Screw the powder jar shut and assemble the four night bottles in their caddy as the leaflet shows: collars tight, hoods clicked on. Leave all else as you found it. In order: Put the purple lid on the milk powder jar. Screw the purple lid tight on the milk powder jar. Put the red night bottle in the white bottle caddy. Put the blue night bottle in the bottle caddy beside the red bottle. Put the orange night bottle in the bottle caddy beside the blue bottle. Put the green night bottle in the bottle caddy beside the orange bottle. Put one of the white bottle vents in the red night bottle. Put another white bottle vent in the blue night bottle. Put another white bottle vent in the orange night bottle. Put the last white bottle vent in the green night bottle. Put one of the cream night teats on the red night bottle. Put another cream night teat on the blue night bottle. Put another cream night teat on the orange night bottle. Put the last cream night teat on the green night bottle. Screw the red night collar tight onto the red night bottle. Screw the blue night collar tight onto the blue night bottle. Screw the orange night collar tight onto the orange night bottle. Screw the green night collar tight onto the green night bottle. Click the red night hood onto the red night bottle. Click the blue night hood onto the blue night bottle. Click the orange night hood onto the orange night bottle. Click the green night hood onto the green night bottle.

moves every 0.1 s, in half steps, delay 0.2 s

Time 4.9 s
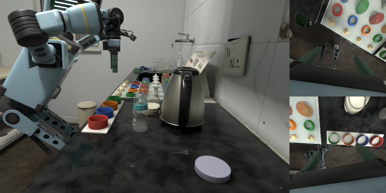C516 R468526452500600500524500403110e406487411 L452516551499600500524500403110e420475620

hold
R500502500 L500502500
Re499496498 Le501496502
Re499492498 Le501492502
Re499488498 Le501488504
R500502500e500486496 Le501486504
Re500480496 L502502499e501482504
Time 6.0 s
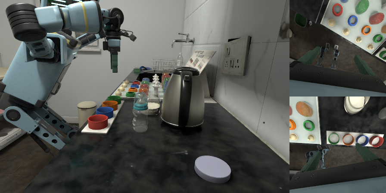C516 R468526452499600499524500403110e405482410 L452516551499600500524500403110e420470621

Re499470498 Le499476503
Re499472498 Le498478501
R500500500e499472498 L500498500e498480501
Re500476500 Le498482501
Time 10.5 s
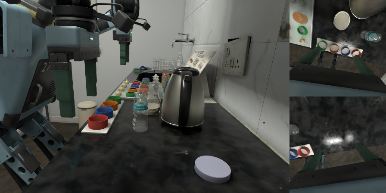C516 R473526332499600500499500400110e401470306 L483516431499600500498500400110e470461508

B504480492
B504483493
B503485494
B502488495
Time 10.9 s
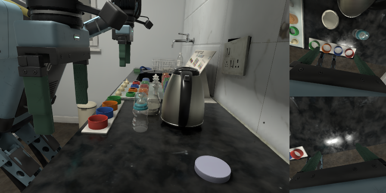C516 R472526319499600500496500400110e399470296 L484516418499600500496500400110e473461495

B502491497
B502494498
B501497499
hold
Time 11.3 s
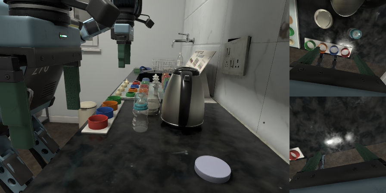C516 R471526312499600500494500400110e397470290 L485516411499600500494500400110e475461488

hold
hold
hold
hold
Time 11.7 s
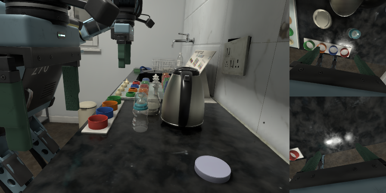C516 R471526311499600500494500400110e397470289 L485516410499600500494500400110e475461487

hold
L505502502499502498500
L515506505500506494500
L523510510500512489500
L531512514500518485500
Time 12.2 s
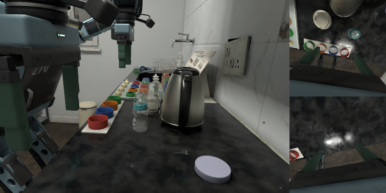C516 R471526311499600500494500400110e397470289 L486516411500600500493500400110e475461488

L541514518503522481500
L549514522504526477500
L557516525505530474500
L561516530508534471500
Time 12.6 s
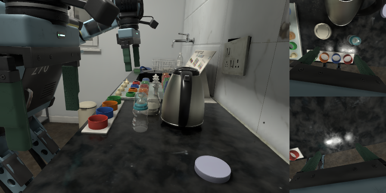C516 R471526311499600500494500400110e397470289 L494519414513599500479503402110e476462490

L564514533511540468500e499498530
L567512534514546464500e498496533
L570508535518550463500
L568506536522554463500
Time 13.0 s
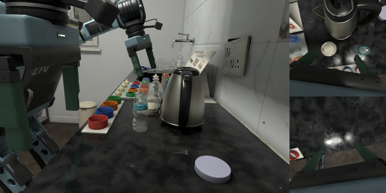C516 R471526311499600500494500400110e397470289 L507523421535594499454516413110e476462496

L564506537528556461500
L559502535533558459500e498510544
L551500532538562459500e497510542
L542500531542562460500e494506545
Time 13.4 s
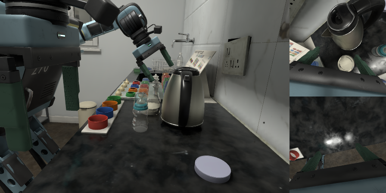C516 R471526311499600500494500400110e397470289 L522524428559580495432547444110e476462504

L532496528544562459500e492506546
L522500524549564460500e492512546
L514500518550564459500e490512547
L503502514552562458500e490512545
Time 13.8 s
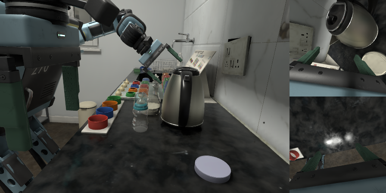C516 R471526311499600500494500400110e397470289 L531524435577562485437577498110e475464514

L492504512552560458500e488512546
L481506507552558458500e487512544
L472508505550556459500e487512537
L467508502549552460500e486510540
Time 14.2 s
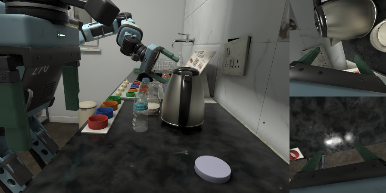C516 R471526311499600500494500400110e397470289 L530525438583546467476582552110e473467524

L461508500545550461500e485510538
L455512500543548462500e484510536
L453512501539544463500e485510532
L452512499536540465500e485512534
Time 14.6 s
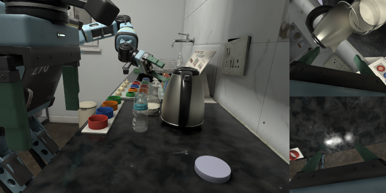C516 R471526311499600500494500400110e397470289 L522527438578536449525557578110e469469532

L452510499530536467500e487510527
L454510499527532470500e488512524
L459508499524528473500
L463510499519524477500
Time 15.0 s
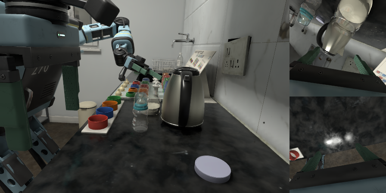C516 R471526311499600500494500400110e397470289 L512529438569531435560525576110e466471539

L470506499514520482500
L477504501511516485500
L483502500507510491500
L491502499503506497500e495508510
